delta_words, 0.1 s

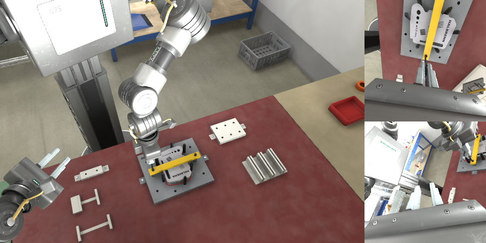R -301 604 349, 21 36 91, 68 61 -40, 24. L -91 779 448, 0 100 -1, 38 0 -93, 5. Camera 911, 2 79 61, 100 -2 0

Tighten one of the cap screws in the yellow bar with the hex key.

R near 1 tipaway 0 L right 1 down 3 cw 18 close 5
